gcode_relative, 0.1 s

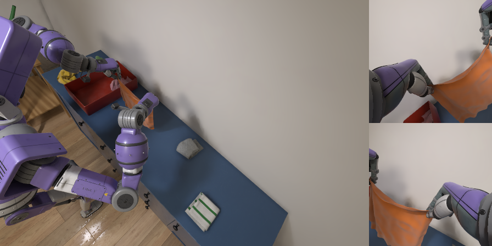R 529 -212 312, 32 34 -88, 92 10 37, 0, tips 12 39 125, 17 50 125, 7 45 63, -10 43 56. L 528 4 312, 34 -6 -94, -92 17 -34, 0, tips 11 -42 124, 17 -51 126, 7 -45 63, -10 -44 56. Base. Camera 180 -614 1000, 49 26 -83, 67 -73 16

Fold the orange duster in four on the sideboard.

G4 P0
